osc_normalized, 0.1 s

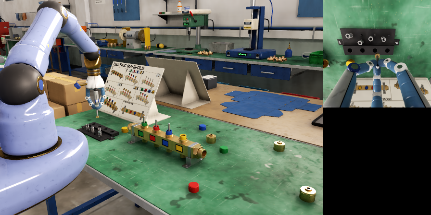R 509 364 116, 0 1 -100, 51 86 1, 3, tips 0 -8 146, 9 5 146, -8 4 146. Base. Camera -203 -758 506, 68 67 -30, 69 -72 -3

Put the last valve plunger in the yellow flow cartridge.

[-0.010, -0.148, 0.025, 0.000, 0.000, 0.000, 1.00, 0.000, 0.000, 0.000, 0.000, 0.000, 0.000, 0.000, 0.000, 0.000, 0.000, 0.000, 0.000]
